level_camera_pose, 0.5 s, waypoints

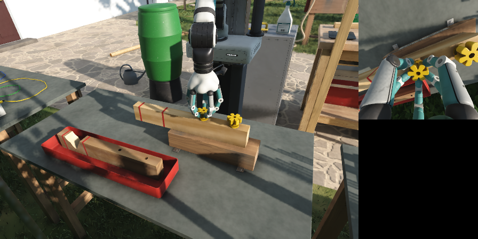R 59 413 656, 0 100 0, -24 0 -97, 35, tips 0 -29 147, 27 -8 147, 13 21 146, -13 20 146, -27 -7 146. Base. Camera 584, -3 56 83, 100 6 0
R515603414500600500476500403035t500500500i500500500m500500500r500500500l500500500 B500500500

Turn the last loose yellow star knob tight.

R515603414500600500409500459021t500523488i469509481m490475485r512475484l530504483
